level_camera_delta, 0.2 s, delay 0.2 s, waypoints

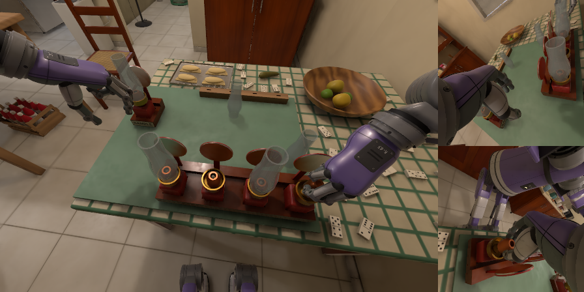R 203 319 121, -19 97 16, -69 -1 -73, 25, tips 15 25 124, 25 65 125, 6 64 126, -10 43 56. L -242 256 265, 0 100 0, -82 0 -57, 51, tips 15 -14 124, 23 -79 125, 7 -79 125, -10 -40 66. Base. Head 0 56. Camera 480, 0 82 57, 100 0 0

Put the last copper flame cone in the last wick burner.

R500525500500500500486t503518495i497489497m500491497r500499500 L500500500500500500501t500500500i501500500m500500500r500500498 B500500500 E500499
